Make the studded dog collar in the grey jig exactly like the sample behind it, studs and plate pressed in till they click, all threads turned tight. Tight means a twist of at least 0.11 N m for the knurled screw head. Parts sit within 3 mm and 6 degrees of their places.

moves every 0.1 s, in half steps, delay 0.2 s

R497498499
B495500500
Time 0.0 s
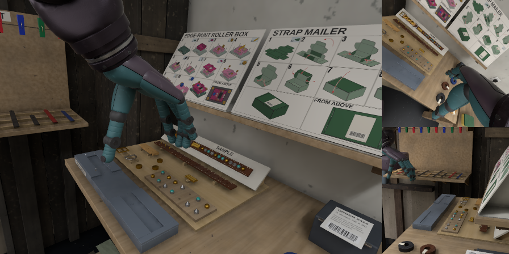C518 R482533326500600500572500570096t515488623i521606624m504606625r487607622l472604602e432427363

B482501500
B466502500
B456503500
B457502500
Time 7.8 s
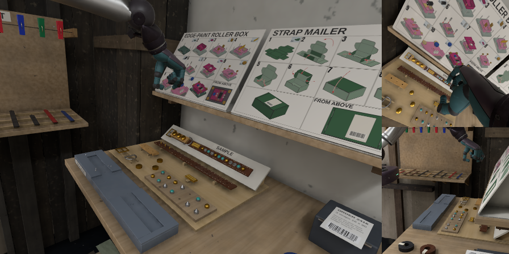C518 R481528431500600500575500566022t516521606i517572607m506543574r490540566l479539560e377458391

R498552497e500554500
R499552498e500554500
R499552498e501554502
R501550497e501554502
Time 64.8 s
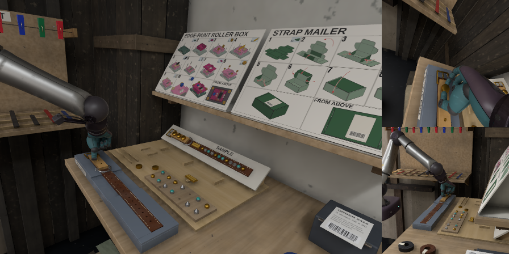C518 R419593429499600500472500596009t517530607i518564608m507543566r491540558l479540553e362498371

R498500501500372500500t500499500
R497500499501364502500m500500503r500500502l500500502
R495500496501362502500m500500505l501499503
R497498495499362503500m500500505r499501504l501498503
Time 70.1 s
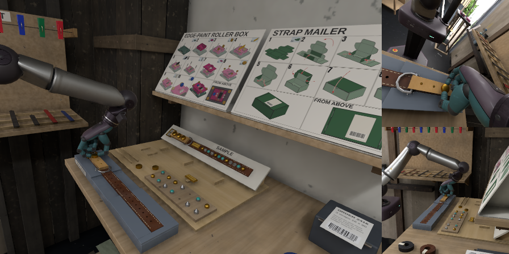C518 R418593429500600500405500470008t517530606i518563607m507543570r491541562l479539556e377513391

R503498498501640502500m500500497r500501497l500500498
R503498498503640501500
R503498498502640499500i501491496m500501498r500501498l500501498e428450430
R502498496500632500500t501506497i501493497l500501499
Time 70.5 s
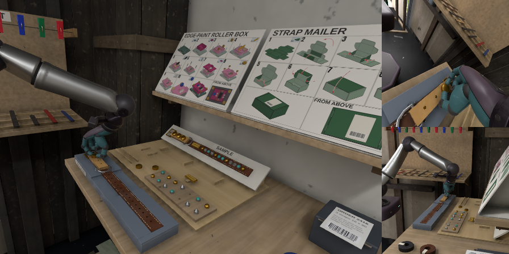C518 R418593429500600499412500547008t517530606i518563607m507543566r490541559l479540553e373506383

R501498494500594500500t500502499i500498499m500500501r500499500l500500501
R501498494500544500500t500499500i500501500r500500501
R501498497502474499500t500497500i500502500r500500501
R500498500502418499500
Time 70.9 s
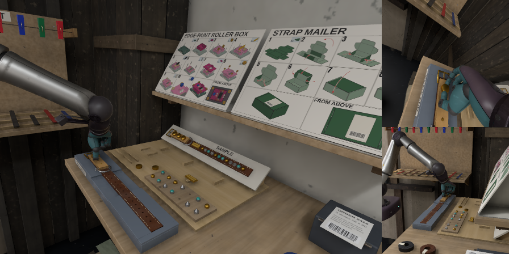C518 R419593429499600499467500594009t517530606i518563607m507544564r490541557l479540552e362499372

R500500500502382499500
R499500498501368502500
R496500498501362502500i500501500m500500501r500500501l500499501
R495498496499362503500m500499502r500500502
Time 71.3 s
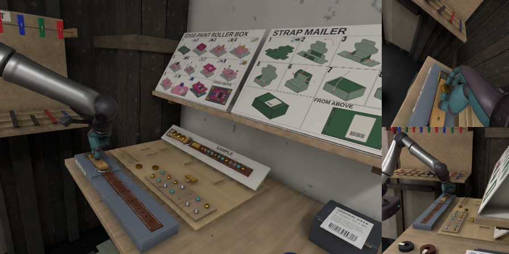C518 R419592429501600500440501580012t517527606i518565608m507544565r490541558l479540553e367501377

R495498496499362503500
R497498495498362501500m500500504r500499503l500500503
R498498497500364500500m500500505r500498503l501500503
R497498495500364500500m500501505r500499503l501500503
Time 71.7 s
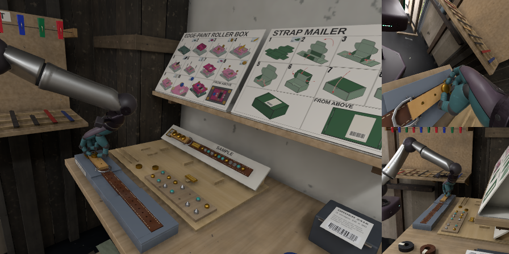C518 R418593429500600500401500514012t517527606i518566608m507543567r490541560l478539554e376509387

R497498495500364500500m500500504r500500502
R497498495498370501500r500500502l500500502
R500498496498406501500
R499498498498448501500r500500502
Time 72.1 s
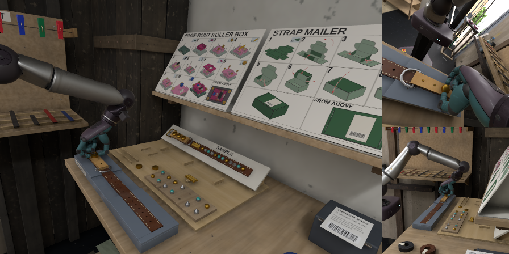C518 R418593428500600500420501440013t517527606i518566608m507543573r490540564l479539558e376514392

hold
hold
hold
hold
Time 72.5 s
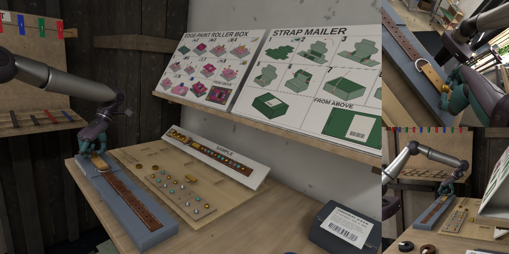C518 R418592428499600500452499413013t517527606i518566608m507543574r491540566l479539559e373514392

Rt500505500i500495500l500500501
R501500497502508499500
R501500497502544499500t500501500i500495500
R502500499500586500500t500500499i500498499
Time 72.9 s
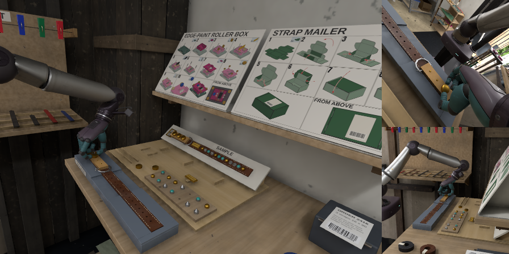C518 R417593428500600499452499412010t517529606i518564608m507543574r490540566l479539560e373514393

R502500499500620500500t501505497i501495497m500501498r500501498l500501498
R503498501501634502500t501509496i501493496m500500497r500500497l501500497
R503498501501638502500i501492496m500500497l501500497
R504496500501638502500t501509497i501491496m500500497r500500497l501501497
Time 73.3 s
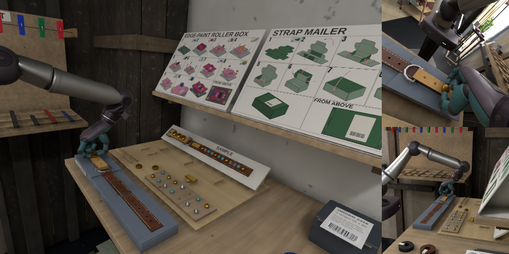C518 R418593429500600500417500444009t517530606i518563607m507544573r490540565l478539559e376514392

R503498498500638500500i502491496m500500497r500500497l501500498
R503498498500638500500m500500497r500500497l500500498
R503498498500638500500m500500497r500500497l500500498e451454446
R505498497501638502500
